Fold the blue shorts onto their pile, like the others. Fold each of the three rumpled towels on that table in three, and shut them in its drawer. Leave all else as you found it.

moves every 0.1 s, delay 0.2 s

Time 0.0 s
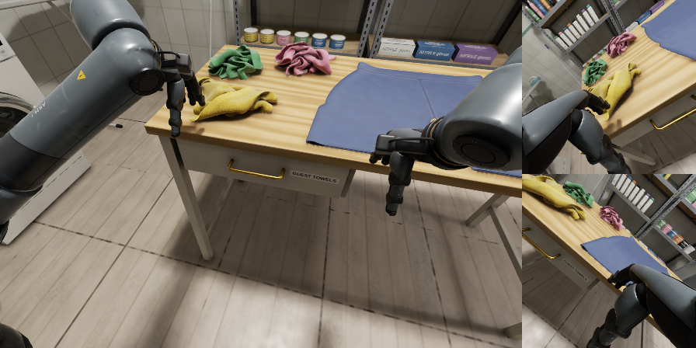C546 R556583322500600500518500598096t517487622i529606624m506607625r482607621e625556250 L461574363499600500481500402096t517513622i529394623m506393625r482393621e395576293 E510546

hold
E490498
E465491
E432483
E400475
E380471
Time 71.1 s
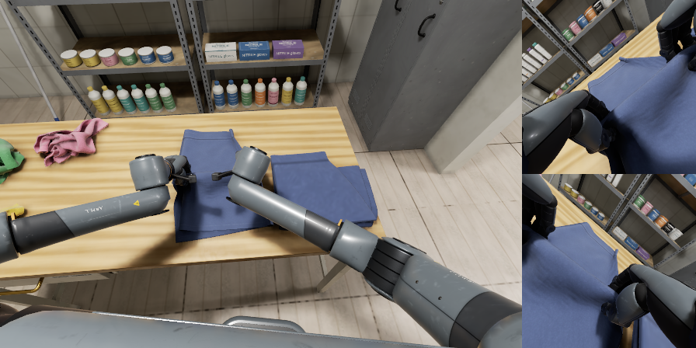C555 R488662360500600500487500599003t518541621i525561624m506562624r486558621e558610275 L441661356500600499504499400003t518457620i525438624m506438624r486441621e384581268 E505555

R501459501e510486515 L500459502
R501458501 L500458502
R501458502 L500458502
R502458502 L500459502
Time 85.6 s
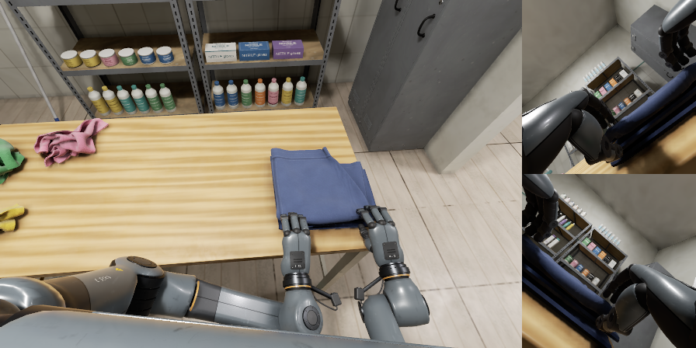C555 R570659319494556582491418556032t516519625i525568625m506568625r486568621e561613190 L523657316494556583500583444035t516483624i526431625m506431625r485431621e443619269 E505555

hold
R500500500
hold
Ri500501500m500501500r500501500 L500500500
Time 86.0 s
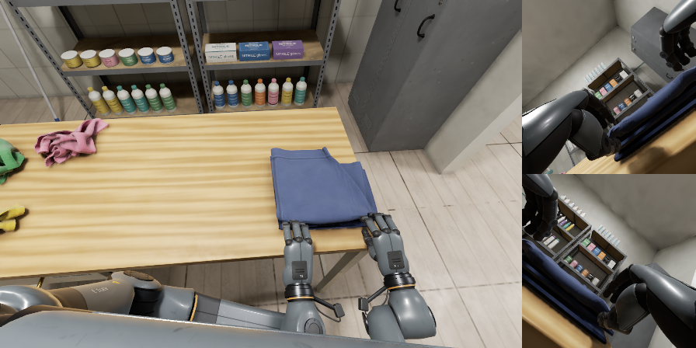C555 R571659315494556582491417556027t516525624i525568625m506568625r486568621e561611187 L524657311494556583500583444029t517476624i526431625m506431625r485431621e443621264 E505555

R500497499499499500500 L499496499498500500500
R500492500496499500500 L498490500496500500500i500499500m500499500r500499500
R501485500493499500500t500499500i500501500m500501500r500501500 L497483502493500499500
R501478501490499501500t501500500 L495476503491500497500
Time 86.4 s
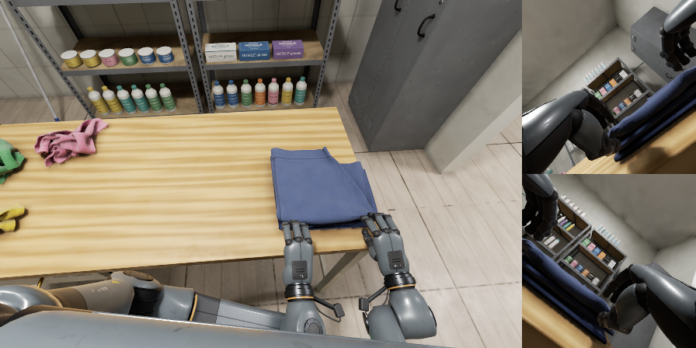C555 R571658314494557582491418556027t517525624i525568625m506568625r486568621e562611187 L524656311494557582500582443028t517476624i526431625m506431625r485431621e442621264 E505555

R502473502487499501500t500498500i500502500m500502500r500502500 L492474504489500497500
R504471502485499500500t501500500i500500499m500500499r500500499 L490475505489501498500
R506471503485499499500t500497500i500502500m500502500r500503500 L488476506491502500500
R506471504485499498500t500499500i500501500m500501500r500501500 L487478507493503500500e479492509
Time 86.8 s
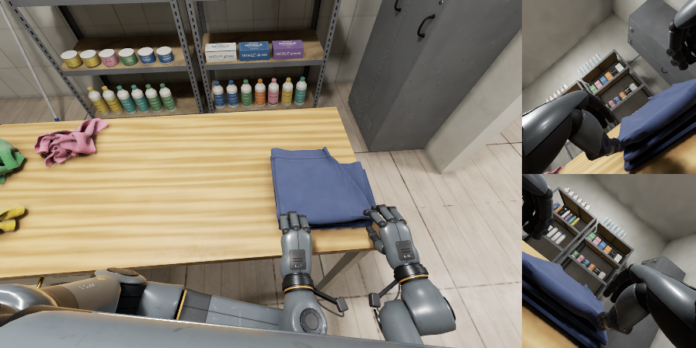C555 R572650315492568573491427568029t517524624i526569625m506569625r485569621e569606182 L522648312496568573502574432029t517476624i526430625m506430625r485430621e435620266 E505555

R508472505484499498500t500497500i500503501m500503501r500503500 L486480509493504500500
R510473507484499498500t499500500i500501500m500501500r500500499 L484481510493504500500
R511474508484498497500t500497500i500503500m500503500r500503500 L483483511493503500500
R512476508484498497500t500501500i500499500m500499500r500499500 L481486513493503500500
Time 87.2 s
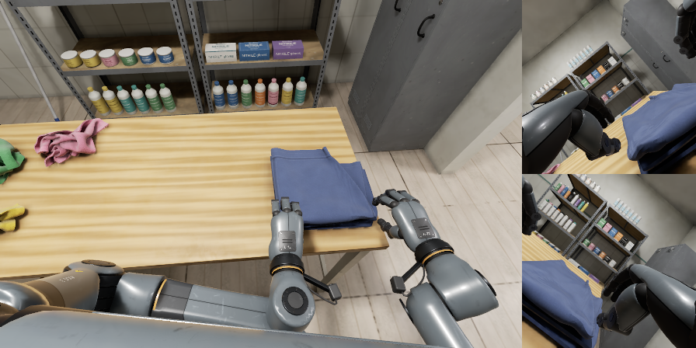C555 R574638316492584554488445583032t517522624i526571625m506571625r485571621e590597183 L516638314500577564499564423029t517476624i526430625m506430625r485430621e426616269 E505555

R513478508485499497500t500497500i500503500m500503500r500503500 L481489513493504500500
R512481508487499498500t500499500i500499500m500499500r500500501e540450533 L482492512494503500500
R509486507489499498500t500497500i500503500m500503500r500503500e529456528 L485496509495502500500
R507490506492499499500 L489498507496502500500
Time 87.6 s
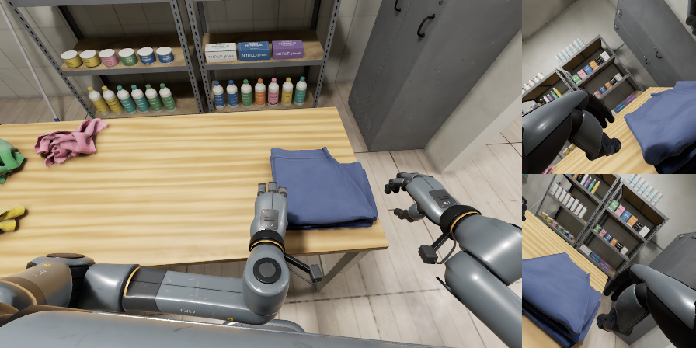C555 R580628318495594533485467593034t517521624i526572625m506572625r485572621e614579196 L508632319503584555494555417029t517476624i526430625m506430625r485430621e414611270 E505555

R505494503496500499500 L493499504
R503497501
R501499500500500500500 L500500500
hold
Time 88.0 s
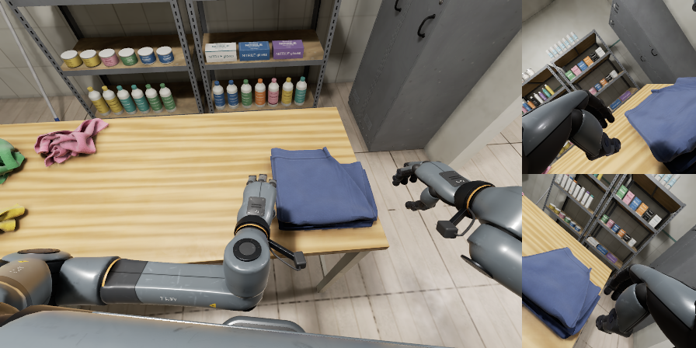C555 R583624320496598521483479596040t517519624i526575625m506575625r485575621e623565205 L503631322505587550492550414029t517476624i526430625m506430625r485430621e409607270 E505555

hold
L500501500500500501500
L498504501499502502500
L496508502498505504500e493497498
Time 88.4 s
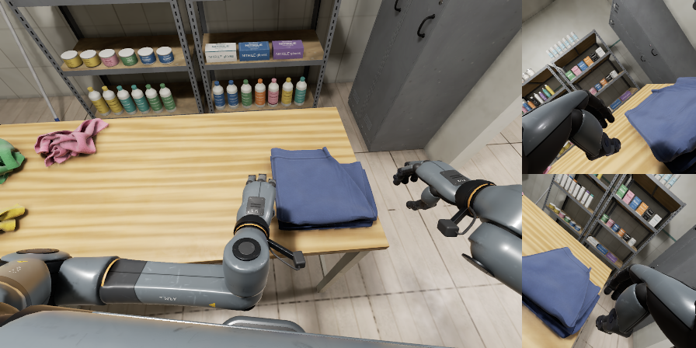C555 R583623320496598521483479596040t517519624i526575625m506575625r485575621e623565205 L503631322505587550492550414029t517476624i526430625m506430625r485430621e408607271 E505555

L493513502498507507500e490496494
L490518503497510511500e486494491
L486522503496514513500e482492488
L482526502495517514500e478490485
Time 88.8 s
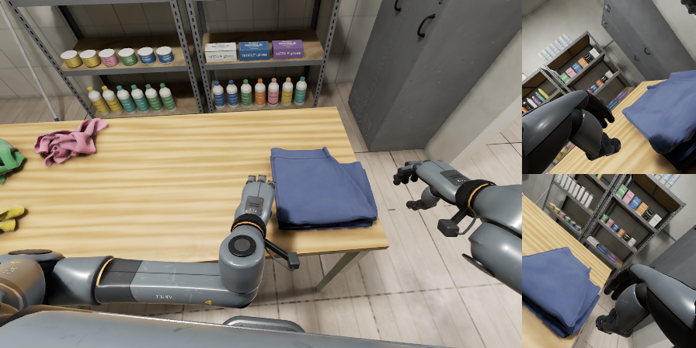C555 R583623320496598521483479596040t517519624i526575625m506575625r485575621e623565205 L502634323502588548483547413029t517476624i526430625m506430625r485430621e406606269 E505555

L479528501495520515500e476487483
L475529499496523515500e475483481
L472528497497526515500e474480480
L469525494498528514500e474477480
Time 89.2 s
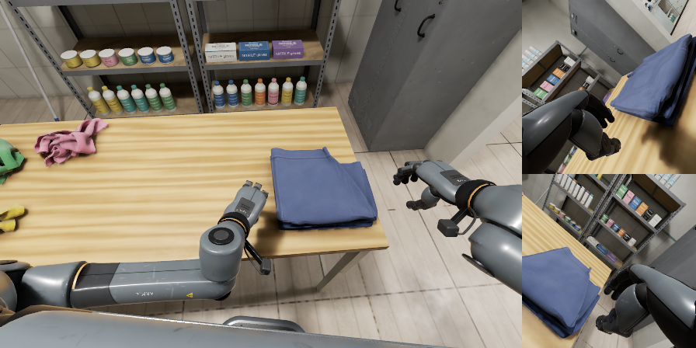C555 R583623320496598521483479596040t517519624i526575625m506575625r485575621e623565205 L494646324493591542453534419029t517476624i526430625m506430625r485430621e397602264 E505555

L467522492499529513500e475474480
L466518490501530511500e477472480
L466512488503531509500e478469481
L469507485504530505500e481468484
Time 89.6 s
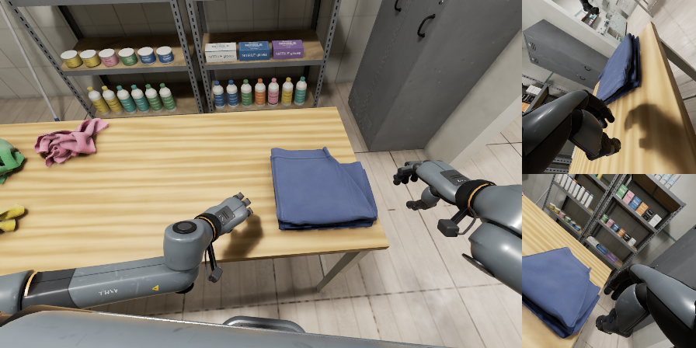C555 R583623320496598521483479596040t517519624i526575625m506575625r485575621e623565205 L481657322490590542418517445029t517476624i526430625m506430625r485430621e386592255 E505555

L479503483501526498500e485471490
L493501480494519488500e491479496
L505497480486510479500
L509491485484503475500
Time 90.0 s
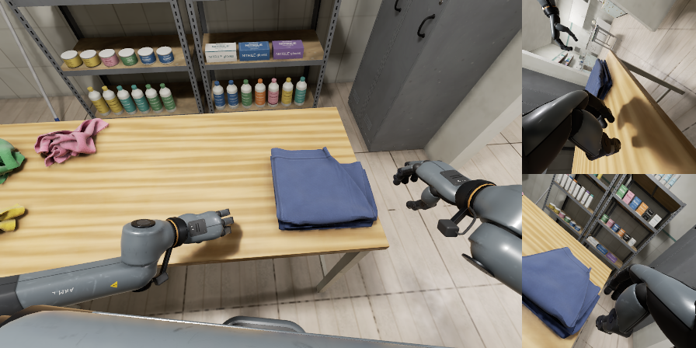C555 R584623320496598521483479596040t517519624i526575625m506575625r485575621e623565205 L469661316504588548402512486029t517476624i526430625m506430625r485430621e378579248 E505555

L508487491485500475500e498492507
L503484496488498477500e498491508
L499483501491496480500e499493506
L497484503493496483500e499495503
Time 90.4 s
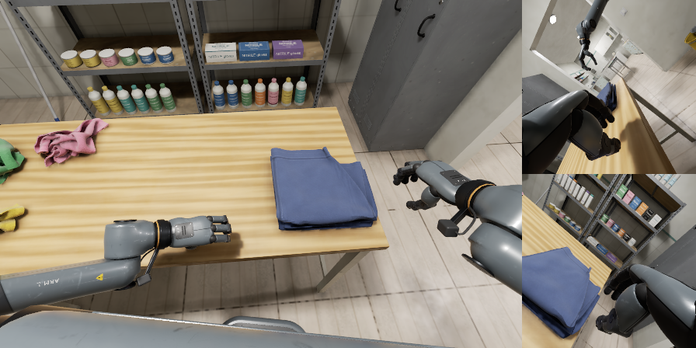C555 R583623320496598521483479596040t517519624i526575625m506575625r485575621e623565205 L472658309538588527410542489029t517476624i526430625m506430625r485430621e376574249 E505555

L497486505496496486500e499496503
L497489505497496489500e500498502
L497494503498497494500e500499501
L499498502499499497500
